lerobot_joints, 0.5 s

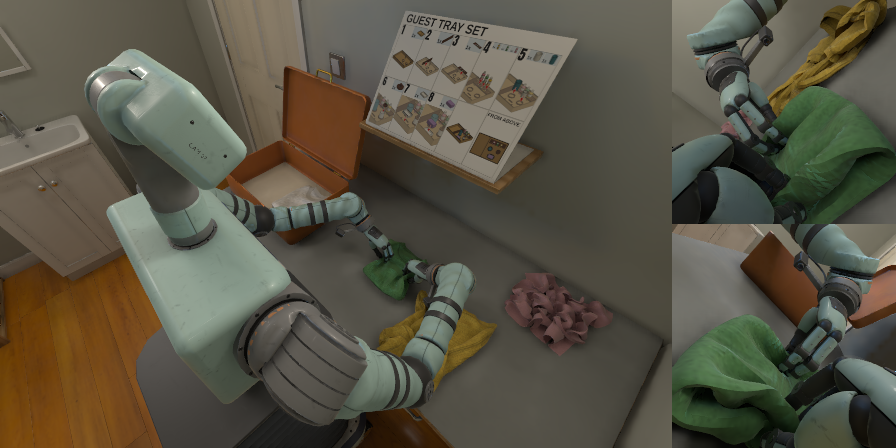R joints 27 14 -14 72 93 -86 -48, 467 -86 22, 3 24 -97, 13 96 24, 1, tips 13 34 103, 18 49 106, 0 47 105. L joints 31 14 -27 70 91 -73 -46, 466 24 21, 3 -24 -97, -14 96 -24, 0, tips 15 -37 102, 17 -50 106, 5 -47 104. Torso joints 328. Base. Camera -16 -378 836, 42 55 -72, 75 -66 -7
{"right_j1.pos": 26.6, "right_j2.pos": 14.2, "right_j3.pos": -13.9, "right_j4.pos": 72.1, "right_j5.pos": 92.8, "right_j6.pos": -86.2, "right_j7.pos": -48.1, "right_grip.pos": 1, "right_thumb_x.pos": 13.5, "right_thumb_y.pos": 34.3, "right_thumb_z.pos": 103.2, "right_index_x.pos": 17.6, "right_index_y.pos": 48.7, "right_index_z.pos": 105.7, "right_middle_x.pos": 0.3, "right_middle_y.pos": 47.0, "right_middle_z.pos": 105.1, "left_j1.pos": 31.2, "left_j2.pos": 14.5, "left_j3.pos": -27.1, "left_j4.pos": 70.3, "left_j5.pos": 91.2, "left_j6.pos": -72.9, "left_j7.pos": -45.7, "left_grip.pos": 0, "left_thumb_x.pos": 14.9, "left_thumb_y.pos": -37.4, "left_thumb_z.pos": 101.8, "left_index_x.pos": 17.5, "left_index_y.pos": -50.2, "left_index_z.pos": 105.7, "left_middle_x.pos": 4.8, "left_middle_y.pos": -47.1, "left_middle_z.pos": 104.5, "t1.pos": 328.4, "forward.pos": 0.0, "left.pos": 0.0, "turn_left.pos": 0.0}

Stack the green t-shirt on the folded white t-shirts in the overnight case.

{"right_j1.pos": 26.7, "right_j2.pos": 14.2, "right_j3.pos": -13.9, "right_j4.pos": 72.0, "right_j5.pos": 92.7, "right_j6.pos": -86.1, "right_j7.pos": -48.2, "right_grip.pos": 0, "right_thumb_x.pos": 18.7, "right_thumb_y.pos": 68.6, "right_thumb_z.pos": 81.9, "right_index_x.pos": 15.8, "right_index_y.pos": 20.9, "right_index_z.pos": 89.7, "right_middle_x.pos": 4.5, "right_middle_y.pos": 33.9, "right_middle_z.pos": 97.7, "left_j1.pos": 31.0, "left_j2.pos": 14.8, "left_j3.pos": -27.2, "left_j4.pos": 70.8, "left_j5.pos": 90.6, "left_j6.pos": -72.8, "left_j7.pos": -45.6, "left_grip.pos": 0, "left_thumb_x.pos": 13.5, "left_thumb_y.pos": -40.4, "left_thumb_z.pos": 100.9, "left_index_x.pos": 17.2, "left_index_y.pos": -42.4, "left_index_z.pos": 102.8, "left_middle_x.pos": 3.8, "left_middle_y.pos": -46.1, "left_middle_z.pos": 103.4, "t1.pos": 328.3, "forward.pos": 0.1, "left.pos": 0.1, "turn_left.pos": 0.0}
